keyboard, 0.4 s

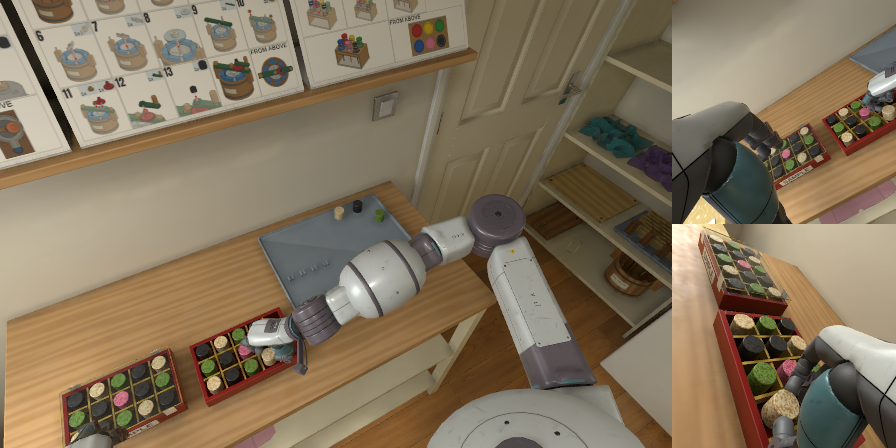R -156 975 412, -4 100 1, -96 -4 29, 15, tips 24 33 133, 26 82 135, 9 55 82. L -308 693 92, 1 100 1, 48 0 -88, 119, tips 21 14 152, 30 -130 154, 6 -130 154. Base. Camera 1024, 1 75 66, 100 -1 0

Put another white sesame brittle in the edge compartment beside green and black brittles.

R> f9 x4
